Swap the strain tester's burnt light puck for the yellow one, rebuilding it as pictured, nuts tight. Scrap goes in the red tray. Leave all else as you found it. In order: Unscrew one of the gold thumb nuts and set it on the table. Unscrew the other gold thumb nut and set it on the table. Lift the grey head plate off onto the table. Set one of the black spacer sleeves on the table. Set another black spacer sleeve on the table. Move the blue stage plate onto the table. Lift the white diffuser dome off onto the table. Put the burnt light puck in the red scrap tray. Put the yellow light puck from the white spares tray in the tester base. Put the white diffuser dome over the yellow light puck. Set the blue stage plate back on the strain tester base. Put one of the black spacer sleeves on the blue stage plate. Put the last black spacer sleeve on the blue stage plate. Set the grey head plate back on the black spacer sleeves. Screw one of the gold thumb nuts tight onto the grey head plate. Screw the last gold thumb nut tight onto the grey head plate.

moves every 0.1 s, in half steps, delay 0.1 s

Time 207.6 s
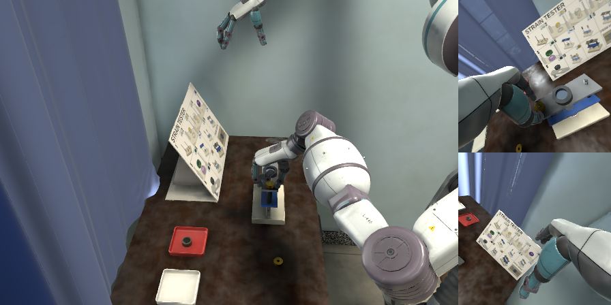C536 R510626590500600500401500484119t521486652i530630654m506630655e614496574 L526701485498600501600502492018t522469654i523416655m509446593e576653369

Lt498497499
hold
hold
Lt501498500
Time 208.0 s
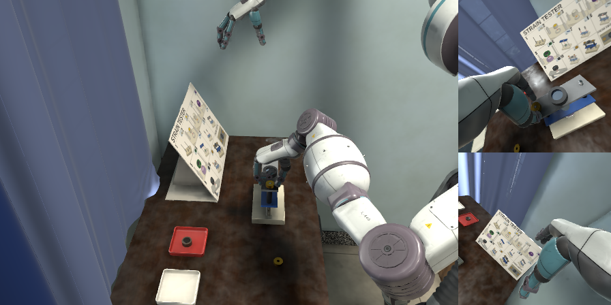C536 R510626591500600500401500484119t521486652i530630654m506630655e614495574 L527701488498600500600502492016t519467653i523416655m509446593e576653371

Lt502498500
hold
hold
Lt502499500
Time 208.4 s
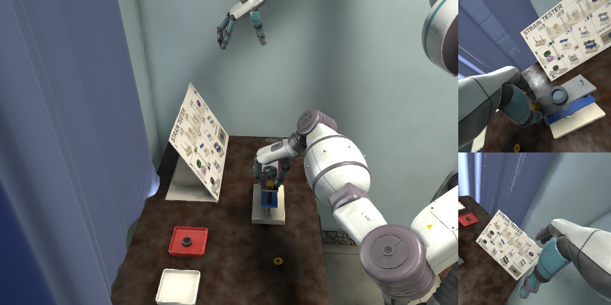C536 R510626590500600500401500484119t521486652i530630654m506630655e614495574 L527701487498600500600502492015t520466653i523416655m509446593e576653371

hold
L504500491
L510500477
L514502490t501500500
